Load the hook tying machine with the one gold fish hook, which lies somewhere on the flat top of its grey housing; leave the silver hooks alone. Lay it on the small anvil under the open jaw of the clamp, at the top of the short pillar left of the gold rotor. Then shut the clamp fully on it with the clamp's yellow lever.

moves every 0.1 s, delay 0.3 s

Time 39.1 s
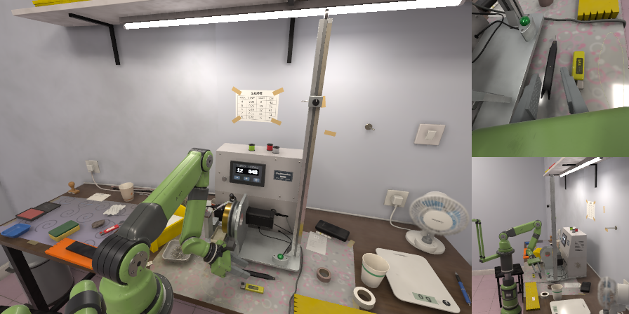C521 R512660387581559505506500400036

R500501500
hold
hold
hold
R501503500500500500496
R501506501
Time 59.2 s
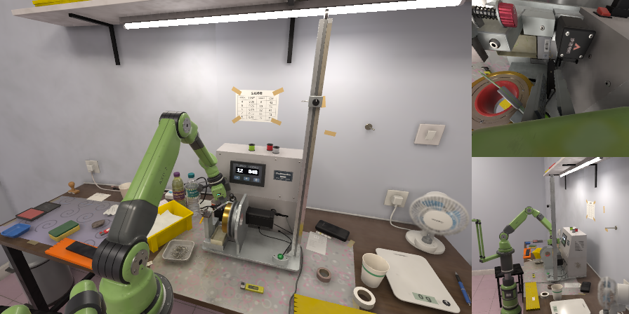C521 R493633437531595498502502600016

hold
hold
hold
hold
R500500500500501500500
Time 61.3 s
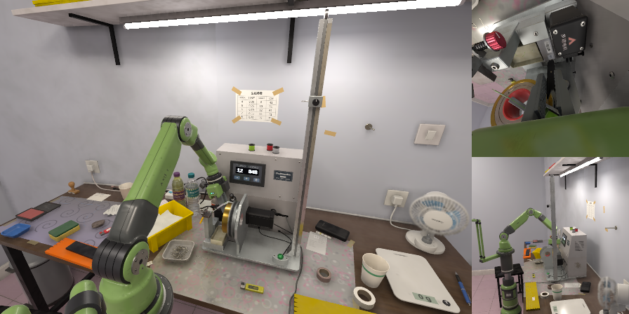C521 R491633435530594484532506595016

R498501496497501501500
R499501497497500501500
R499501497497500501500
R499501497497500501500
R498501496497500501500
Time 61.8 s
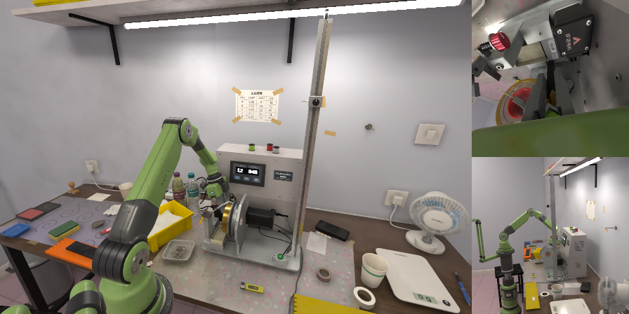C521 R490633433529593479534511594016

R498501496497500501500
R498501496497500501500
R499501497497500501500
R499501498
R499501498498501500500
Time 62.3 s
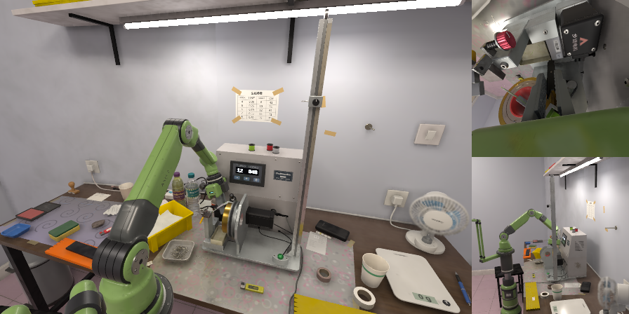C521 R490634431528593474533516593016

hold
hold
hold
hold
hold
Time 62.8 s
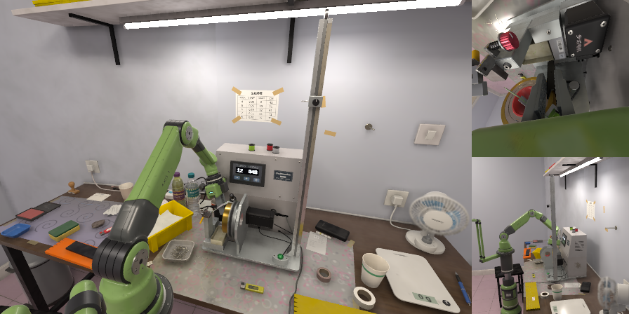C521 R489634431527592472534518592016

hold
R500500500
R500499500
R499497501
R499494502
R497488503501499500500
R495483503
R494480503501500499500
R494479504501500499500
R493477504502500499500
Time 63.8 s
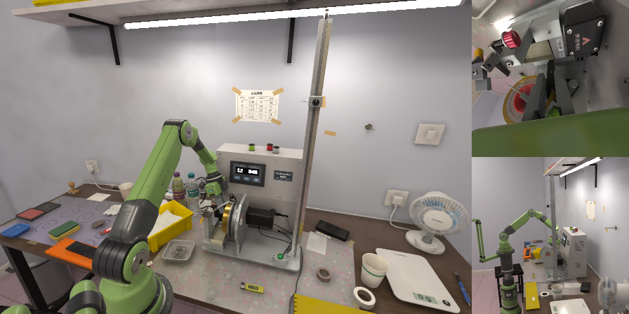C521 R488630431527592473533518593016

R491474504503500499500
R490468504505500499500
R489464504506499499500
R489462503507499500500
R488460502507499500500
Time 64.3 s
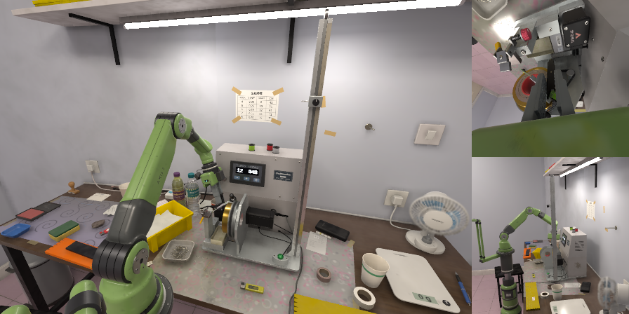C521 R485619433529593476533514593016

R490458498507499500500
R491458494507498499500
R491462488507497499500
R490469482507497499500
R490482473508497499500
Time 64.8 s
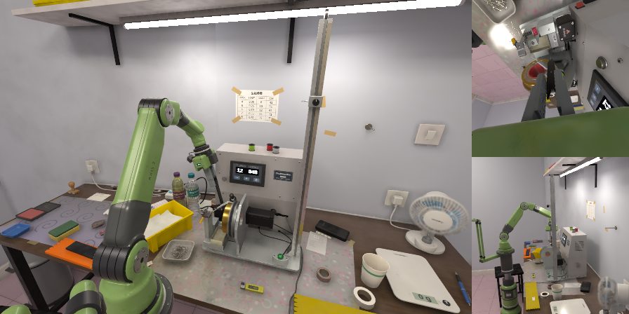C521 R479598434530595488532502595016

R490494466508497498500
R493508466507498498500
R496519472507498498500
R501530481506498497500
R505535488506498497500
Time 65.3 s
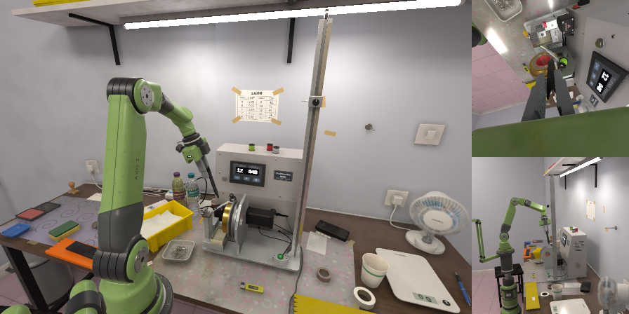C521 R474588422533594504526487596016

R507536494505498497500
R508534497504499498500
R509531500503500499500
R509527502502500499500
R508524503502500499500
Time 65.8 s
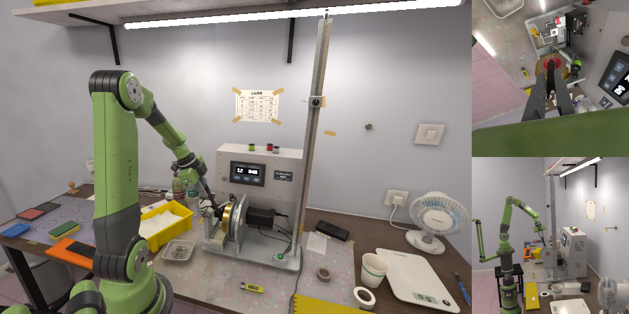C521 R476604414538592514522476595016

R508524504
R509523504502500500500
R509522504
R507519503
R506516503501500500500
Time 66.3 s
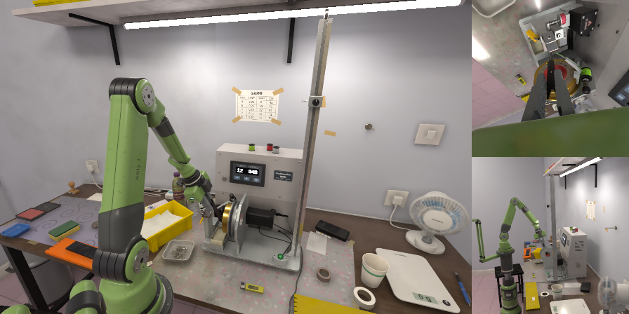C521 R480617415539591517522473594016

R505514503
R505513502501499501500
R505511502
R505510502
R503509503
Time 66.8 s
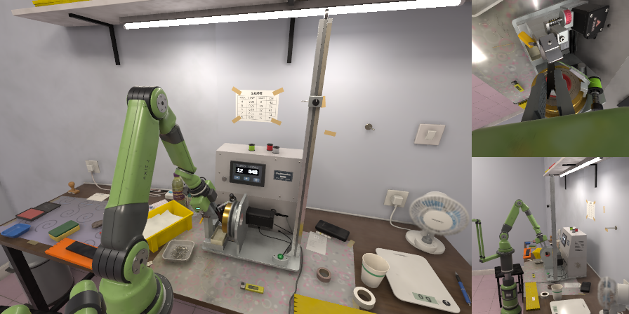C521 R484626417538590519522471593016

R502507502
R502504501
hold
hold
hold
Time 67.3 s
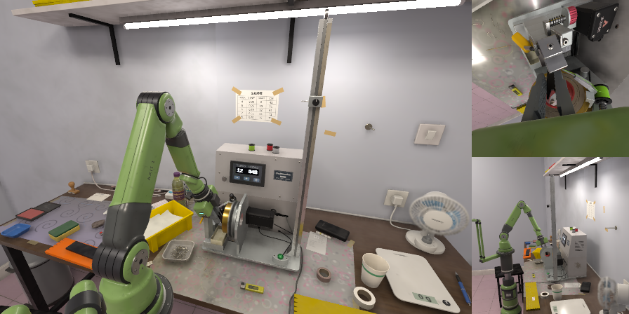C521 R485631418538591520521471593016

hold
R500500500
R500501500
R501503501
R502505501
R502506501
R502505501
R501504501
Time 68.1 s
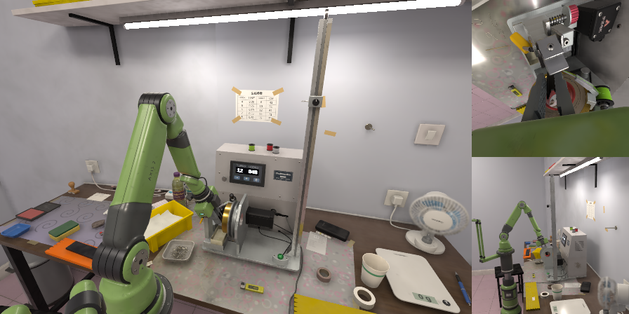C521 R486632418538591520521471593016

R501503501
R501502501
R501501501
hold
hold
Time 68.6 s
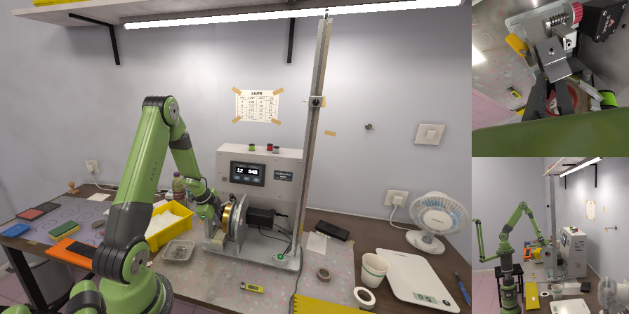C521 R487634418538591520521471593016

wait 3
R500500499
R499500499499500501500
R499500498
R499500498498500500500
R499500497498500500500
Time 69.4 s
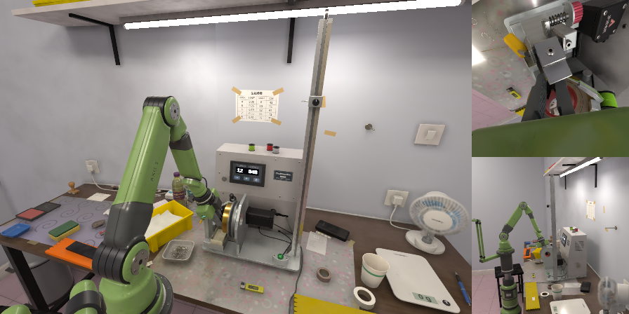C521 R487634418537591519521471593016

R499500497498500500500
R499501497498500500500
hold
R500502500499500500500
R501502500
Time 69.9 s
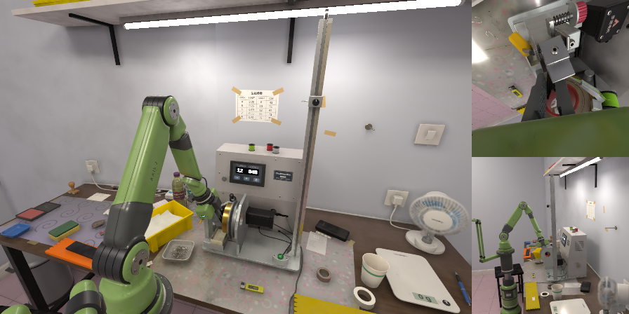C521 R486634417537591517521474594016

R501502499
R500502499
hold
hold
hold
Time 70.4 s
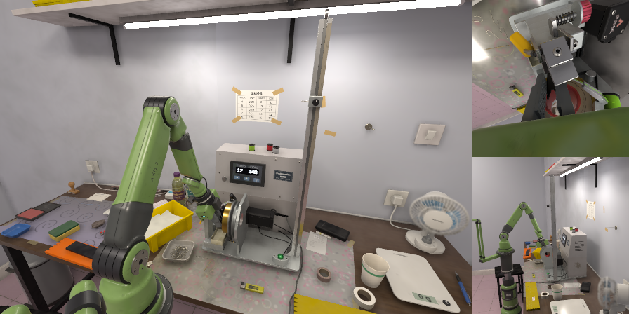C521 R486635417537591516521475594016

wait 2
R499501499499501500500
R498501498500501499500
R498501497
R499501496499500499500
R499500495
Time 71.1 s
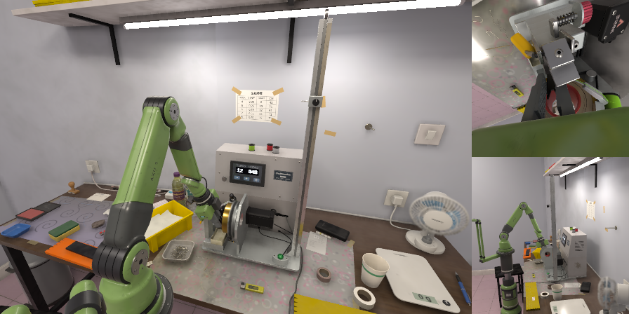C521 R486635417538591516522475594016

R498501495498500499500
R498501495498502498500
R498501495498504498500
R499501494499502498500
R499501494499500499500
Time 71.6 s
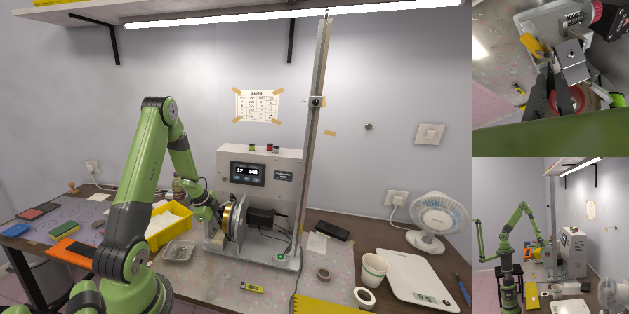C521 R485635415541590514522476595016

R499501493498499499500
R499500494497499500500
R499500495498502500500
R499500496498505501500
R498500496499505502500
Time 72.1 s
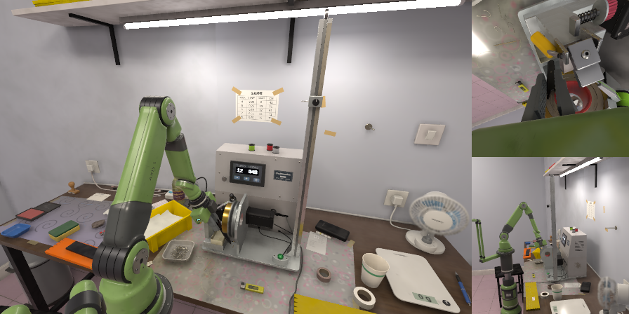C521 R484635412543590511522478595016

R498499495500502502500
R498500493501498502500
R498500493500496502500
R498499493500497502500
R498498495500500503500
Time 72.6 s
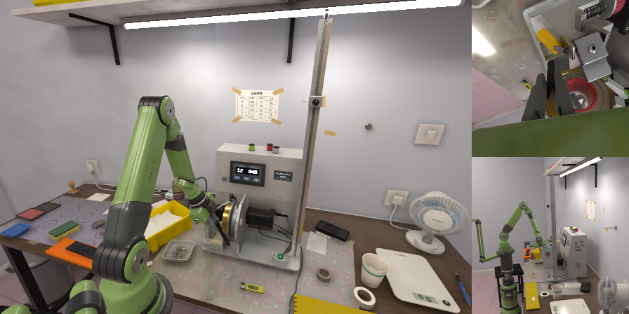C521 R484635409541591508527479594016

R499496498501501503500
R501495502
R502496506501498504500
R503498508501497505500
R504499508501498506500
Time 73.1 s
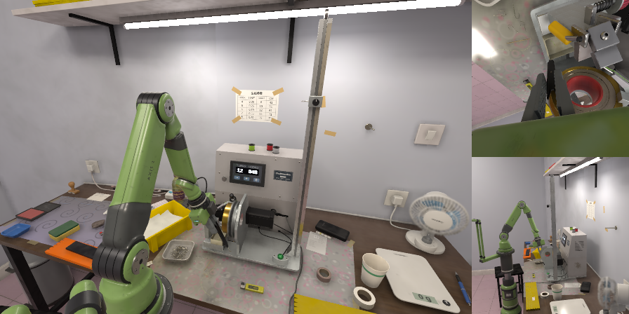C521 R483634408537592510526480594016

R504500507500500505500
R503502505499499503500
R501503502499498500500
R500503500499496498500
R500501500499495497500
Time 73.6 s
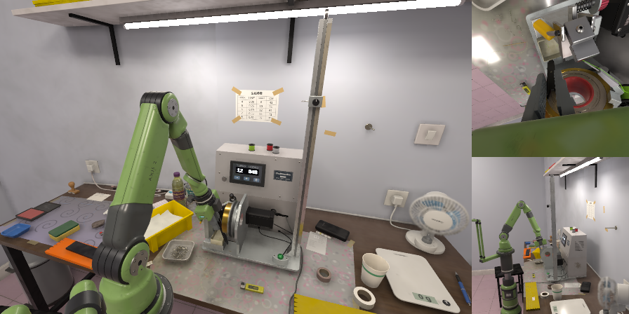C521 R485633411529595511525481595016

R500502499498495496500
R499502499497495495500
R499502499497493493500
R500503498497490493500
R500503495497486493500
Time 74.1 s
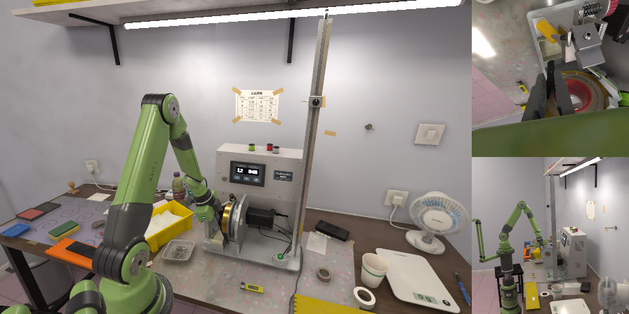C521 R485634411533594511516483597016

R501503493497484493500
R500503493497483492500
R499503494497484492500
R499503495496488493500
R500502496496494495500
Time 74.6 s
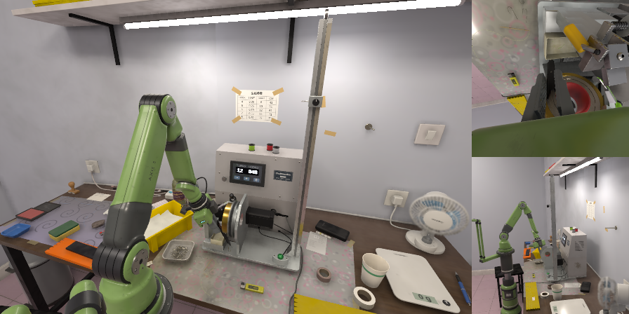C521 R485636409542589516491487599016

R501501497497499497500
R501501497498500498500
R501501498499500498500
R501501498499500498500
hold
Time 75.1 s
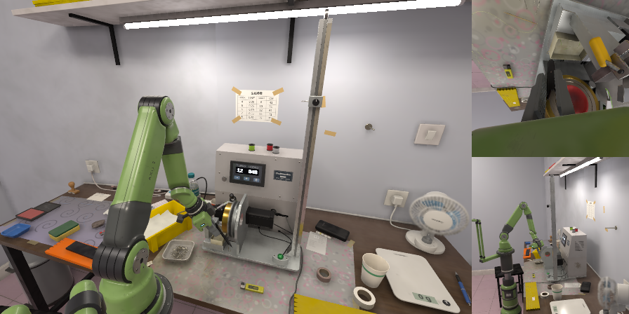C521 R485636407548586516479494598016

hold
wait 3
R499500499
R499499499
R499497497499499501500
R499495496498497502500
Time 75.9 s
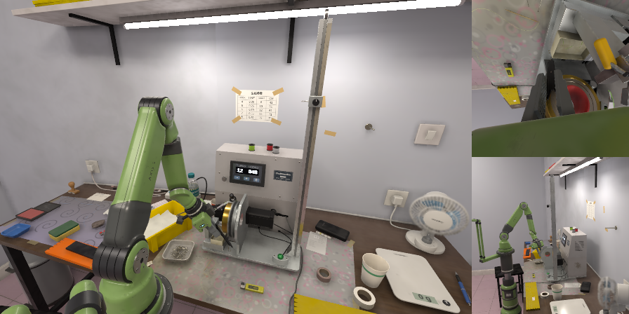C521 R485637406549586515479495598016

R500494492496493505500
R501494489493488509500
R501495488491486510500
R501496490491486510500
R502497491493485508500
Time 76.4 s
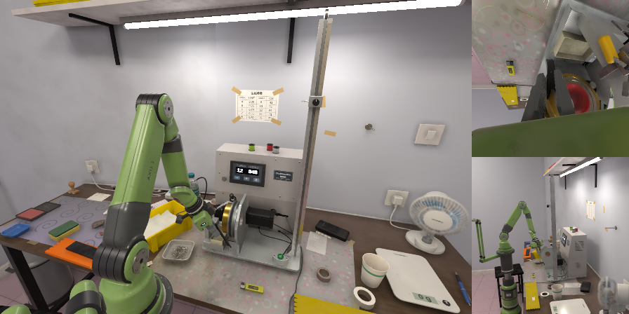C521 R485634403542590514470499595016

R503497492495483507500
R503498493496483506500
R504499495497485505500
R504499496497487505500
R503499496497487504500
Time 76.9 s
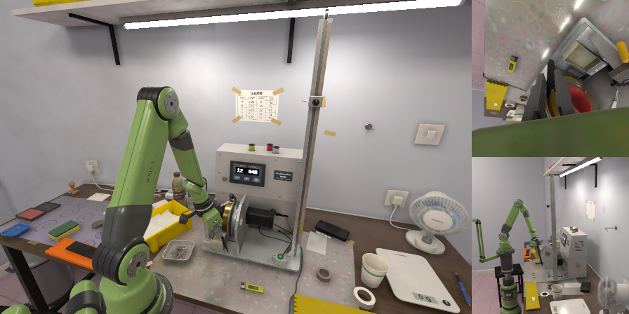C521 R486633398525596513446503584016

R503499496497486504500
R503500497497486504500
R503500497497485504500
R502500498496483505500
R503499498496483505500
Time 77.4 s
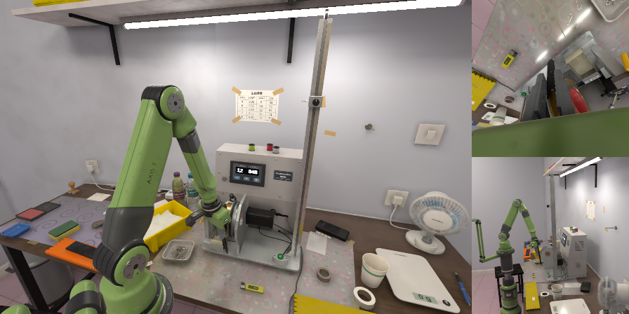C521 R487632397514598513428501569016

R502499499497486504500
R502499499498490502500
hold
R500500500499498500500
hold
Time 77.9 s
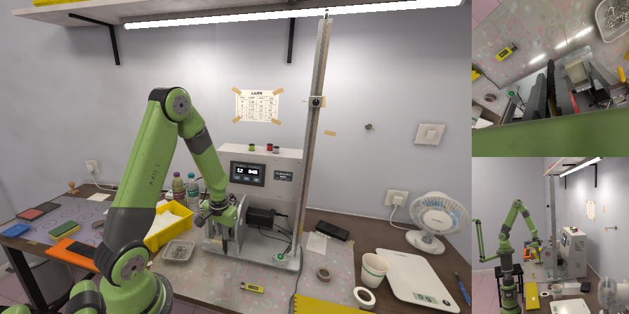C521 R489632396505599510413499550016

hold
hold
R500501499503498501500
R502501498506496501500
R504501499508495500500
R504501501507496500500
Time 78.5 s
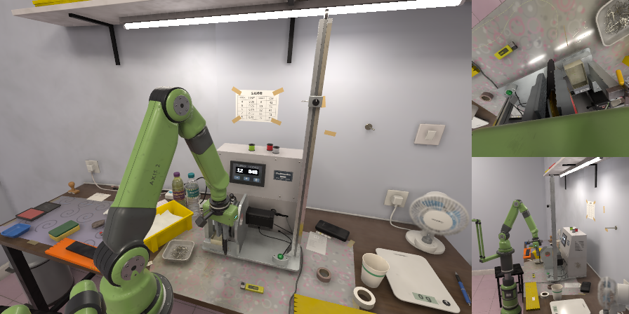C521 R488632396504599510412499548016

R503502502507496500500
R503502502507496500500
R503502501507497500500
R503501501507499500500
R501501501507500500500
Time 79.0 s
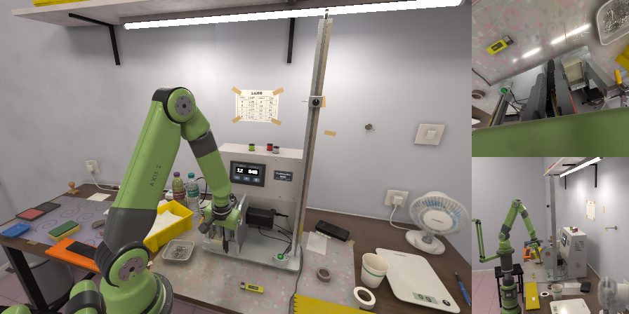C521 R490633396502597522409493541016

R500502502506501499500
R499502503506502498500
R500502503507504498500
R500502503507503498500
R501503503506501497500
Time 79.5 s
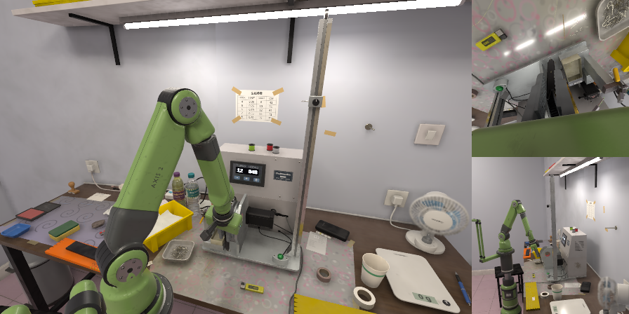C521 R491634396503594533409489540016

R501503502504500497500
R501503501502500497500
R502502500501498498500
R503502499501496499500
R505501499501497499500
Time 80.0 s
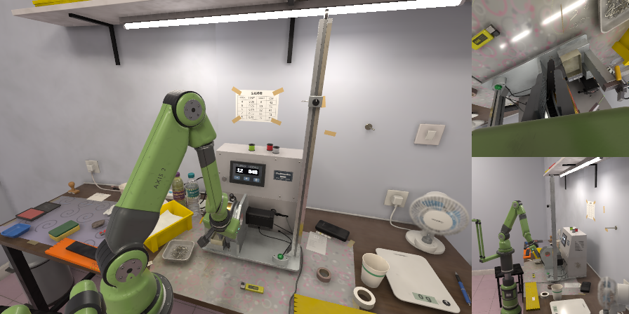C521 R491635398508590542410489542016

R505501499501499499500
R505501500501500498500
R504501499
R504501499501500499500
R504501500
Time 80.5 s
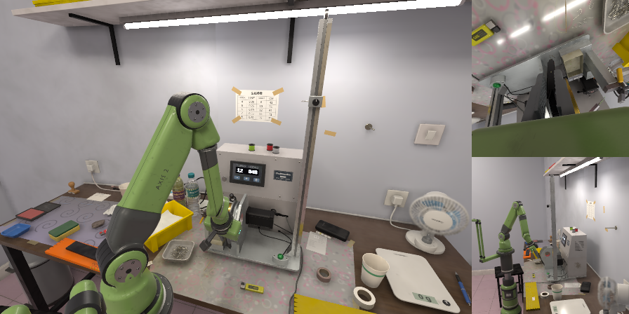C521 R492636397508589544408490538016

R503501500500502499500
R502500501500504499500
R500501500501502500500
R500501500502498501500
R500502501504499503500
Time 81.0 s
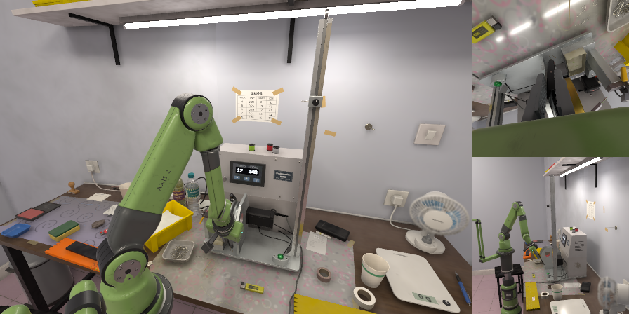C521 R494636397510588546408490539016

R500503502506501505500
R500503502506502505500
R500503502506500504500
R499502501504498502500
R499501500502496500500
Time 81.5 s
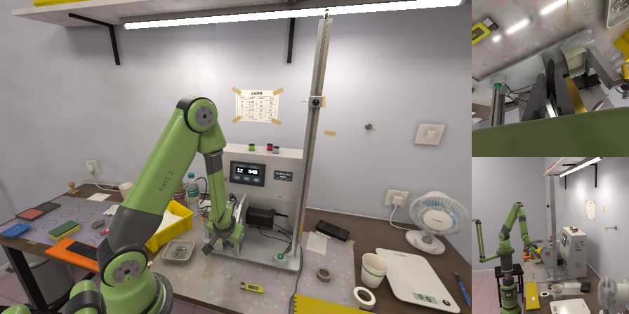C521 R494637398507586551409484539016

R498500500499497500500
R497499500498499501500
R496499500497500501500
R496499500497500501500
R496499501497500501500
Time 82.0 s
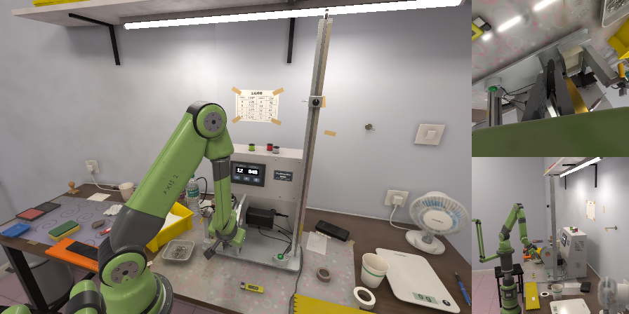C521 R494637398503584555408480535016

R496499501496500501500
R496499500496500501500
R495499499497500501500
R495499499497500501500
R496499500496500501500
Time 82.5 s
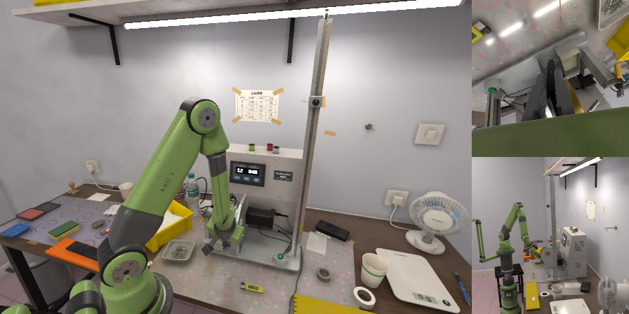C521 R492636398502587550409481537016

R498499500496500501500
R499499499
hold
R499500500499500500500
hold
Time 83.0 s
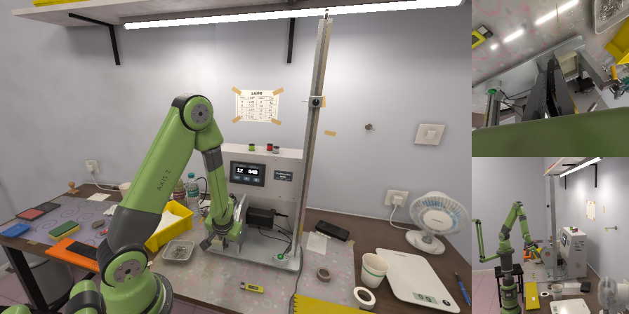C521 R490635398501589545409481538016

hold
hold
hold
R499500500499500501500
R499500499
R499500498498501500500
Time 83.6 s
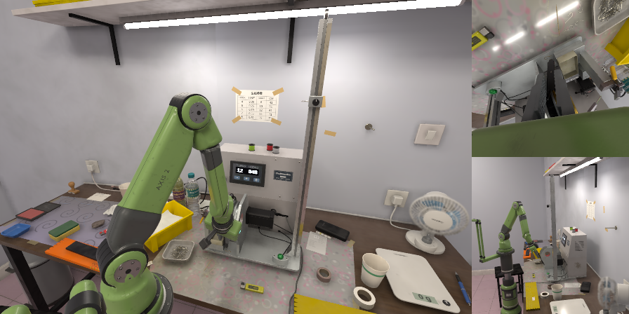C521 R490635398501590544409482538016

R499500497
R498500497
R498500498499500500500
R499500499498500499500
R501500500499500499500
